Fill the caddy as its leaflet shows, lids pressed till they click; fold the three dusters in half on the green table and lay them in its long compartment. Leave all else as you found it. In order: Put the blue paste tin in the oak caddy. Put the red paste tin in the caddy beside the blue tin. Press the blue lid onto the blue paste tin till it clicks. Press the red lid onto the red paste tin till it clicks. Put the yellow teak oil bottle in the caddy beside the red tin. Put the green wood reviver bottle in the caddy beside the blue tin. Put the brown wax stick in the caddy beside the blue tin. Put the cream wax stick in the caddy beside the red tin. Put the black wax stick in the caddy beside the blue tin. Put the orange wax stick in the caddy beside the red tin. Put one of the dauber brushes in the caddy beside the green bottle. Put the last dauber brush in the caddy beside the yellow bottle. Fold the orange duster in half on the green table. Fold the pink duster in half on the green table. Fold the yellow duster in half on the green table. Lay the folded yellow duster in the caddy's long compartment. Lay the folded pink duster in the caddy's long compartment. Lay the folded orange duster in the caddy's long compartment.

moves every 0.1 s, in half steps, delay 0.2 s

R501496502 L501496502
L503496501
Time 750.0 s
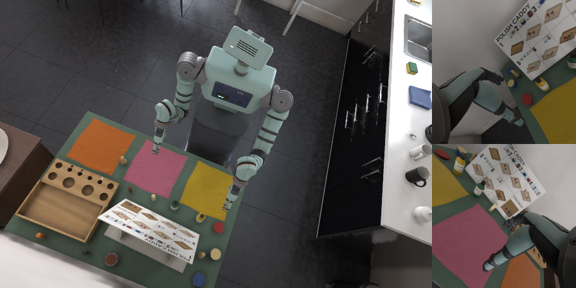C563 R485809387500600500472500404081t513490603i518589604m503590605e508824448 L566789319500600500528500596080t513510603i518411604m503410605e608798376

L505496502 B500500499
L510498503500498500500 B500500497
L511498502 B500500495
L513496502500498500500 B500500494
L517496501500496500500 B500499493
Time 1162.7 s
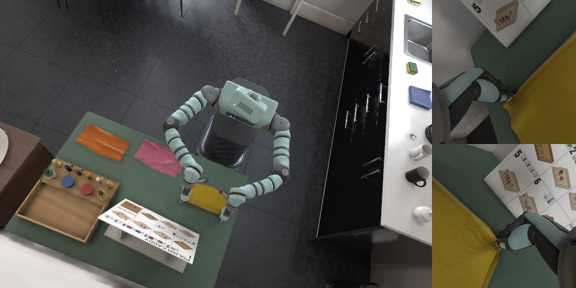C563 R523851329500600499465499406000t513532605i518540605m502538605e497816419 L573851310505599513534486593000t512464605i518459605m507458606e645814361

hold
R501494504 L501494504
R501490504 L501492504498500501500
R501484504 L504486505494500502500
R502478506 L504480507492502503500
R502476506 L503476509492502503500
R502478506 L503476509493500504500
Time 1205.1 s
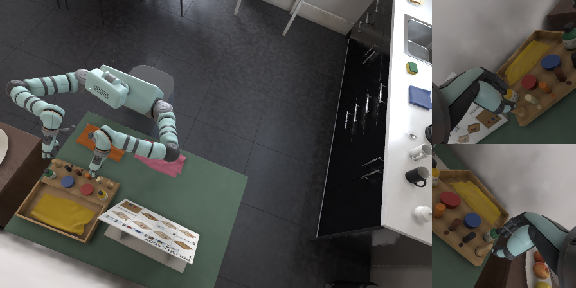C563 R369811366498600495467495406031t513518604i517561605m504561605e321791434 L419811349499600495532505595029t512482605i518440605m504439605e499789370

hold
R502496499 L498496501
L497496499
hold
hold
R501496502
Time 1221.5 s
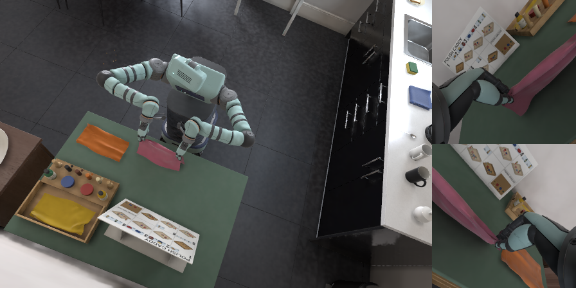C563 R462830402496600492462491408000t510530605i518540605m506543605e411797468 L511830381497600492538509592000t512469606i517455606m502457607e595800402

R493434486494498502500 L493436492496498501500
R494434487496498501500 L495436491494498502500
R494434487496498501500 L497434491494498502500
R495436487496498501500 L497436491496498501500
R495436487494498502500 L495436491496498501500
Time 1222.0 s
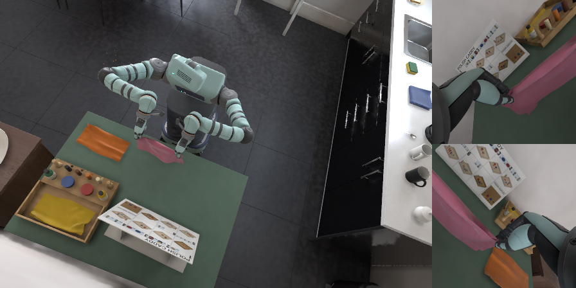C563 R460811396495599487464486408000t510530605i518540605m506543605e413791468 L509811377495599488536513592000t512469606i517455606m502457607e591792404

R496434489494498502500 L495436491494498502500
R494436489496498501500 L497438491494498502500
R496442489496498501500 L497442492496498501500
R497450491494498502500 L498450494496498501500
R498464494 L499464496
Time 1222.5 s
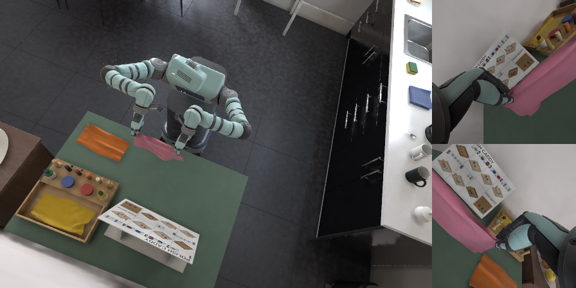C563 R458794392494599484466483408000t510530605i518540605m506543605e418785467 L507794373494599484534517592000t512469606i517455606m502457607e586785406

R499476498 L498478501
L501488502
L501494502
hold
hold
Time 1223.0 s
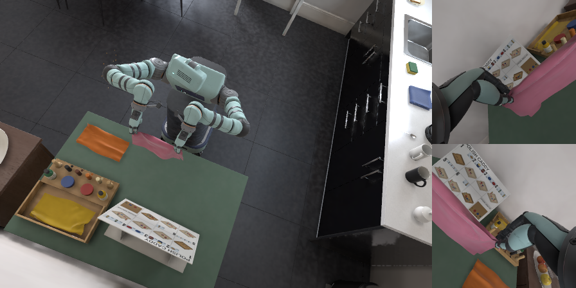C563 R457786390494598482467481408000t510530605i518540605m506543605e421782466 L507786372494598483534518592000t512469606i517455606m502457607e583782407

R501496502
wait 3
B503496500
B509489500
R494500502500500500500 B516482501
B522475501
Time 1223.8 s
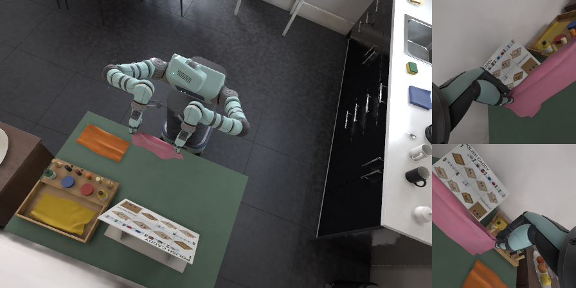C563 R457786390493598482467481408000t510530605i518540605m506543605e420782466 L507786372494598482534519592000t512469606i517455606m502457607e582782407

B527468501
B532462501
B537457501
B540454501
B542452501
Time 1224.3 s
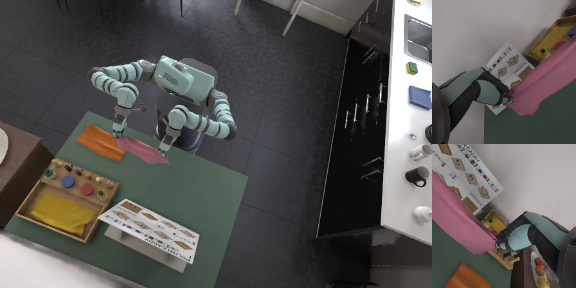C563 R441786383493598482467481408000t510530605i518540605m506543605e401783458 L491786365494598482533519592000t512469606i517455606m502457607e564782400

B543450502
B543449502
B542450501
B541452501
B538456501
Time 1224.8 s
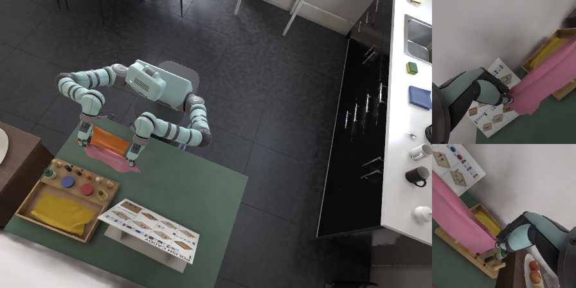C563 R406786369493598482468481407000t510530605i518540605m506543605e369782445 L455786351494598482533519593000t512469606i517455606m502457607e532782388

B534460501
B530465501
B525471501
B519478501
B512486500
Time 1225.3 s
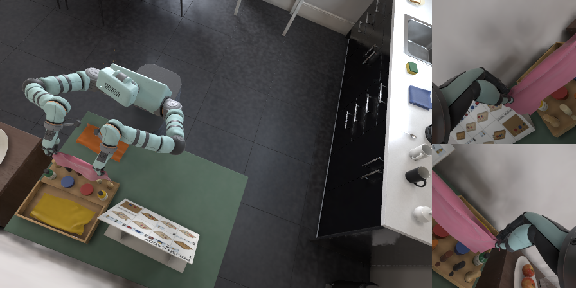C563 R377786357494598482468481407000t510530605i518540605m506543605e340782433 L426786340494598482532519593000t512469606i517455606m502457607e503782377

B505493500
hold
hold
hold
hold
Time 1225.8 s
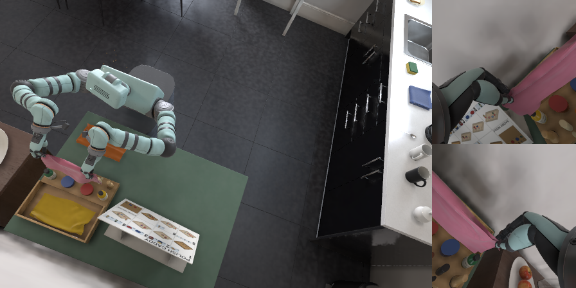C563 R369786354493598482468481407000t510530605i518540605m506543605e332782430 L419786337494598482532519593000t512469606i517455606m502457607e495782374

hold
hold
hold
hold
R501498502 L501498502
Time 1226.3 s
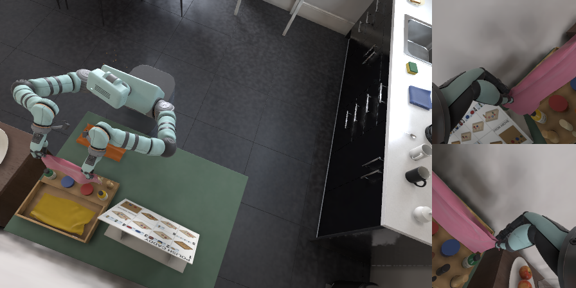C563 R369786354494598482468481407000t510530605i518540605m506543605e332782430 L419786336494598482532519593000t512469606i517455606m502457607e495782374

hold
hold
hold
hold
hold
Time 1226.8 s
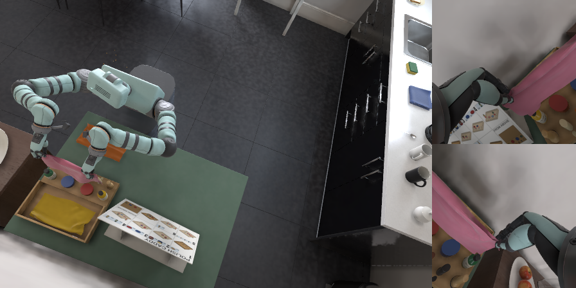C563 R369786354493598482468481407000t510530605i518540605m506543605e332783430 L419786336494598482532519593000t512469606i517455606m502457607e495782373

hold
hold
hold
hold
hold
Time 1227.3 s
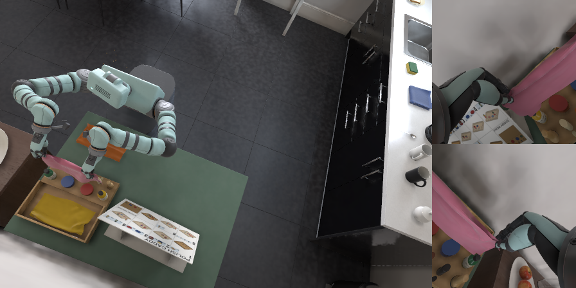C563 R369786354493598482468481407000t510530605i518540605m506543605e332782430 L419786337494598482532519593000t512469606i517455606m502457607e495782374

hold
hold
hold
hold
hold
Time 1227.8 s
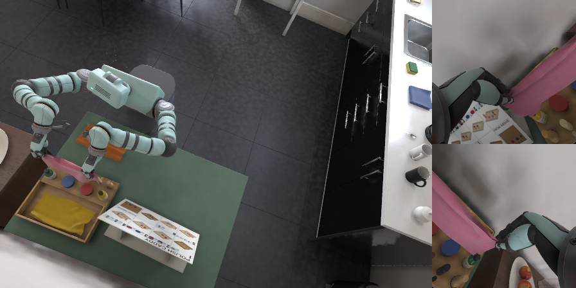C563 R369786354493598482468481407000t510530605i518540605m506543605e332782430 L419786337494598482532519593000t512469606i517455606m502457607e495782374

hold
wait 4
R496498495 L498498494
R492500482 L492500484
R483502463 L483502463
R476506449502502499500 L476506447
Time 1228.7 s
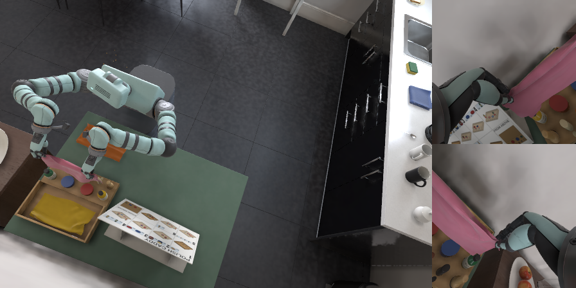C563 R369786354493598482468481407000t510530605i518540605m506543605e332783429 L419786336494598482532519593000t512469606i517455606m502457607e494782373

R474510443 L472510444500502500500
R475514445 L475516445500502500500
R478526455500500500500 L478528453500500500500
R483542463 L481540464500500500500
R490552478499500498500 L490552478500500500500
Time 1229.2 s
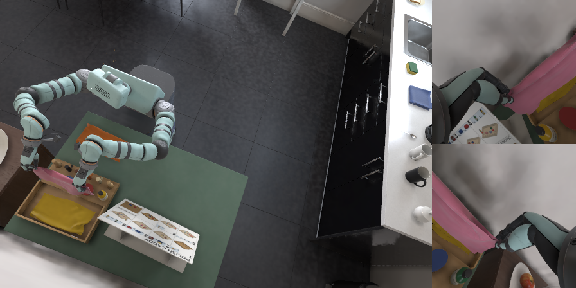C563 R362789340494598484467483407000t510530605i518540605m506543605e336787423 L412789322494599484533517593000t512469606i517455606m502457607e485786371

R497560491501500497500 L496560489500500500500
R499562498502500499500 L499562498502500499500
R499562503 L501562502
R501556504502500499500 L501556502502500499500
R501546504 L501546502
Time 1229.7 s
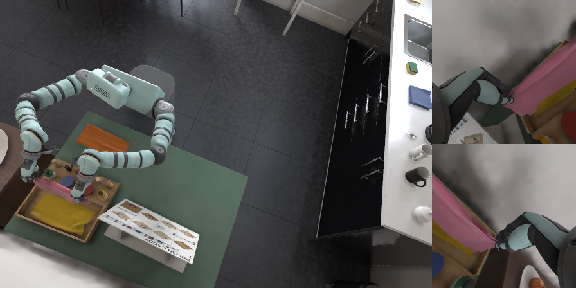C563 R360805333495599485467484407000t510530605i518540605m506543605e334795420 L409805316495599485533515593000t512469606i517455606m502457607e484795368

R501532502 L503532503
R501518502502500499500 L501518504
L501506504503500501500
hold
hold
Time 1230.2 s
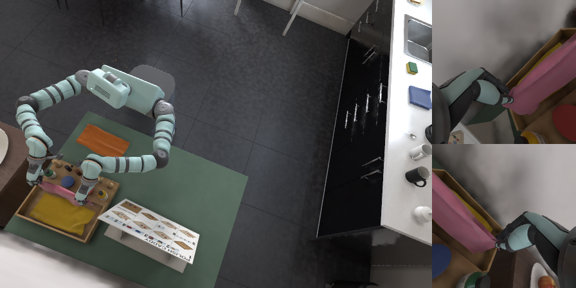C563 R360817333495599487467486407000t510530605i518540605m506543605e331801421 L409817316495599486533515593000t512469606i517455606m502457607e487801366

hold
hold
hold
hold
R500504500 L500502500
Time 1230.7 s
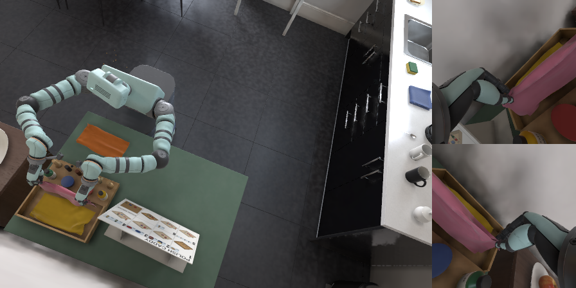C563 R360817333495599487467486407000t510530605i518540605m506543605e331801421 L409817316495599487533514593000t512469606i517455606m502457607e487801366

R499512496 L499510496499500498500
R494522489502500499500 L495522487501500497500
R492528482504502499500 L491530480504500499500
R489532474 L489532474
R490530472502500499500 L490528472
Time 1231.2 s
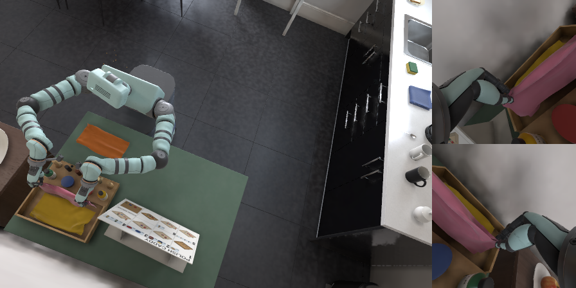C563 R359820332496599488467487407000t510530605i518540605m506543605e331803420 L409820314496599488533513593000t512469606i517455606m502457607e486802365

R490526472 L490526472502500499500
R488526470500500500500 L490526472
R488528470502500499500 L490526472
R490528472 L490528472500500500500
R490528472500498500500 L491530474
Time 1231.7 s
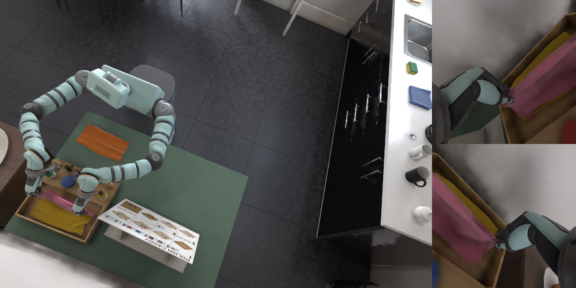C563 R356829323497599490466490406000t510530605i518540605m506543605e335808416 L405829306497600491534510594000t512469606i517455606m502457607e480807365

R490528472 L491528474500498500500
R490528472 L491528474
R489528474500500500500 L491528474500498500500
R490524476502498499500 L492524477502498499500
R493520479 L492520484
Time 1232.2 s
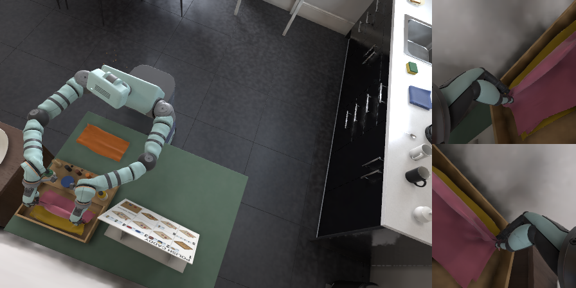C563 R353838314497600492467492406000t510531605i518540605m506543605e342812411 L402838297497600492533509594000t512469606i517455606m502457607e472811365

R498514488 L494514489
R499506496 L499506496
R498500501 L503500501500500500500
R501498504500500500500
hold
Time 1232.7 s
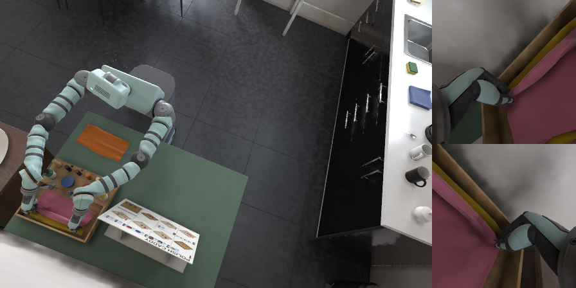C563 R350844309498600493468493406000t510531605i518540605m506543605e348814407 L400844291498600493532507594000t512469606i517455606m502457607e463813367

hold
R502496506
hold
R503496508 L503496508
hold
hold
